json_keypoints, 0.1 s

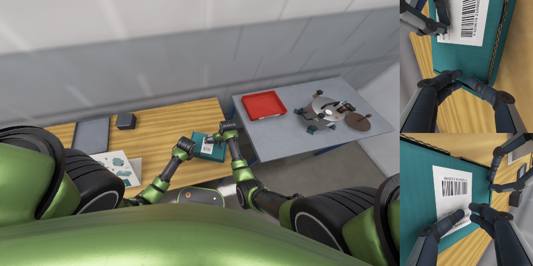R 473 0 101, -5 67 -74, -5 74 67, 7, tips 0 -12 145, 12 13 147, -12 13 146. L 417 100 94, 58 -6 -81, -81 7 -58, 7, tips 0 9 143, 12 -15 147, -12 -15 147. Base. Camera 93 7 953, 46 6 -89, 12 -99 0
{"right": {"points": [478.8, -80.6, 189.6, 473.7, -10.5, 91.3, 472.2, 9.8, 109.7], "thumb": [0.0, -11.8, 144.8], "index": [11.5, 12.8, 146.9], "middle": [-11.5, 12.7, 146.3]}, "left": {"points": [347.1, 107.6, 191.3, 406.0, 101.3, 86.0, 427.8, 99.3, 101.9], "thumb": [0.0, 9.1, 142.7], "index": [11.5, -15.2, 146.7], "middle": [-11.5, -15.0, 146.8]}, "base": [0.0, 0.0, 0.000]}

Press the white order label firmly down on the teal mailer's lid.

{"right": {"points": [449.3, -77.5, 186.0, 443.8, -8.7, 86.6, 442.2, 14.4, 107.6], "thumb": [0.0, -15.8, 145.8], "index": [11.5, 13.2, 147.0], "middle": [-11.5, 13.1, 147.0]}, "left": {"points": [347.8, 107.8, 187.1, 401.9, 102.3, 78.3, 433.2, 99.5, 100.9], "thumb": [0.0, 21.1, 147.7], "index": [11.5, -15.4, 146.7], "middle": [-11.5, -15.4, 147.0]}, "base": [0.1, 0.1, 0.000]}
